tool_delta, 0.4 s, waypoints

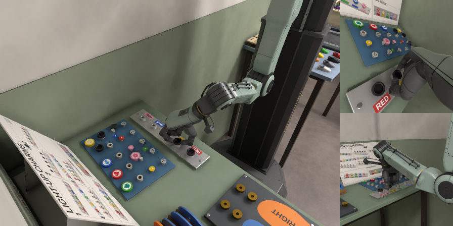R 37 696 642, 0 100 0, -96 0 27, 13, tips 22 34 128, 23 78 131, 8 53 81, -13 50 71. Camera 1535, 1 65 76, 100 -1 0

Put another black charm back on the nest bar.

R500500504500500500502t500498500i500501500m500499500r500500500
